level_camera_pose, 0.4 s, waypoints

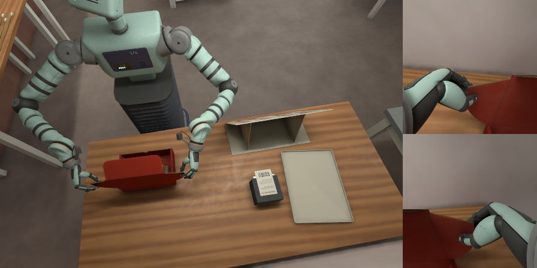R -469 864 185, 75 64 -18, -23 0 -97, 7, tips 12 24 105, 18 44 105, 3 44 106. L -116 862 231, -67 64 -36, -47 0 88, 0, tips 13 -37 101, 18 -46 103, 4 -49 104. Base. Camera 1053, -4 90 43, 100 4 0
R383716296575564482477500403007t500500500i500500500m500500500 L471716308433564464453500588000t500500500i500500500m500500500 B500500500

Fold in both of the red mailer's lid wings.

R383716298573565479472500404000t504532486i499482490m501491493 L471716309434564461448500586000t503481490i498514494m500510496
